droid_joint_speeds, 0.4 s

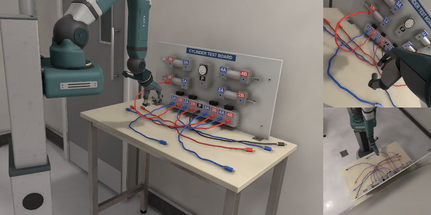R joints -20 41 140 -39 4, 429 156 979, 1 5 -100, 96 29 2, 16, tips 17 25 106, 17 69 108, 6 43 74. Torso joints 824. Base. Camera -115 -1030 1396, 42 85 -31, 90 -43 5

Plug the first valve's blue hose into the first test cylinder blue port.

[0.23, 0.18, 0.10, -0.41, -0.86, 0.83, 0.000, 0.000, 0.000, 0.000, 0.000, 0.000, 0.000, 0.000, 0.000, 0.000, 0.000, 0.000, 0.000]
